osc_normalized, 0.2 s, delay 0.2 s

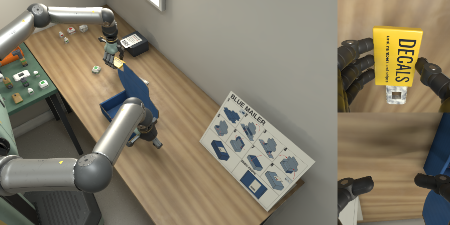R 599 -197 133, 15 16 -98, -34 94 10, 47, tips 0 -33 129, 23 103 129, 0 32 131, -23 103 129. L 668 360 87, 0 -1 -100, 92 40 0, 50, tips 0 36 145, 23 -32 146, 0 -31 146, -23 -31 147. Base. Camera 362 -813 1200, 28 53 -80, 88 -47 0

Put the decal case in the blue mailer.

[0.000, 0.000, 0.000, 0.000, 0.000, 0.000, 0.25, 0.000, 0.000, 0.000, 0.000, 0.000, 0.000, 0.000, 0.000, 0.000, 0.000, 0.000, 0.000, 0.000, 0.000, 0.000, 0.000, 0.000, 0.000, 0.44, 0.000, 0.000, 0.000, 0.000, 0.000, 0.000, 0.000, 0.000, 0.000, 0.000, 0.000, 0.000, 0.000, 0.000, 0.000]
